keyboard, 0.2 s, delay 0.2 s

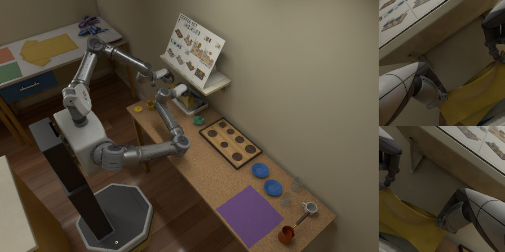R -36 1199 1392, 38 85 38, 68 -53 51, 0, tips 17 42 134, 18 58 135, 7 48 67, -11 46 61. L -139 1199 1533, 47 84 25, -69 54 -49, 0, tips 17 -41 133, 19 -57 134, 7 -48 68, -12 -47 60. Base. Camera 1360, -1 74 68, 100 1 0

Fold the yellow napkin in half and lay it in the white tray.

R> a2 w3 k1 L> a3 w4
